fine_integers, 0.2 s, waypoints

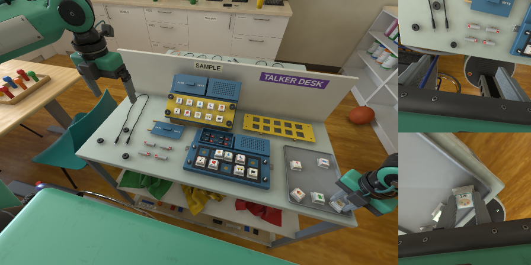R 405 -375 30, -1 1 -100, -66 -75 0, 27. L 445 363 278, 0 0 -100, 0 -100 0, 110. Base. Camera 129 20 570, 63 17 -76, 26 -97 0
40543,-37455,2985,-29311,11135,170,2693,44538,36316,27818,31410,-1,-41,11000,0,0,0

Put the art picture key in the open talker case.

40605,-36703,5926,-29057,11767,163,2093,44524,36319,27825,31401,-3,-29,11000,5,11,1
